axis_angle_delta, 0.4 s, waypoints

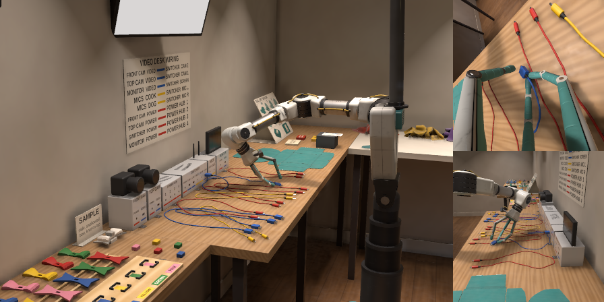R 510 -161 18, -54 -35 -76, 64 42 -64, 23, tips 0 -40 200, 6 3 200, -6 3 200. Base. Camera -154 2177 717, 35 -91 -22, -93 -36 0

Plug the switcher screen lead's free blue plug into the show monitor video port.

position: 0.0 0.0 0.0; rotation: 0.02 -0.91 -0.42 0.3; gripper: 1.8; thumb: 0.0 0.9 0.1; index: 0.1 0.0 0.0; middle: 0.0 0.0 0.0
base: 0.0 -0.1 0.0
